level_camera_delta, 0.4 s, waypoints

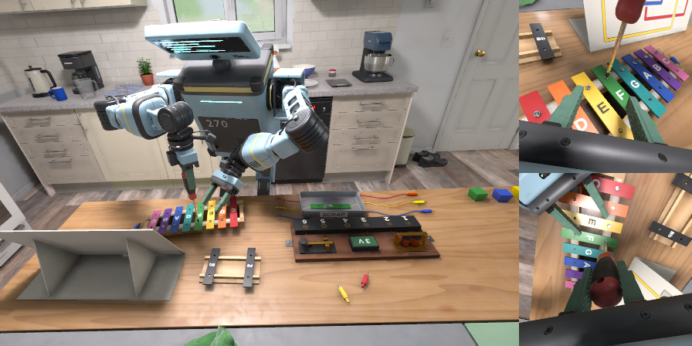R -237 434 657, -1 100 -1, 52 0 -85, 32. L -197 566 706, -53 54 -65, -77 0 63, 60. Base. Camera 637, -3 53 85, 100 5 0

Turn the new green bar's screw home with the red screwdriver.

R500505498501604499468 L500500500
